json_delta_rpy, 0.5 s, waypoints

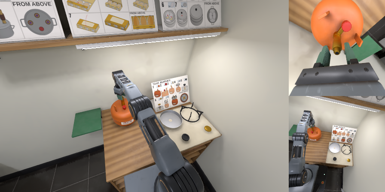R 689 115 274, 1 0 -100, -74 67 0, 42. Base. Camera 20 141 842, 72 -23 -66, -31 -95 0

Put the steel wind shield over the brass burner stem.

{"arm": {"position": {"x": -49.7, "y": -41.3, "z": 42.2}, "rotation": {"roll": 0.3, "pitch": 0.6, "yaw": 12.1}, "grip": 0.42}, "base": {"forward": 0.2, "left": 0.0, "turn_left": 0.0}}
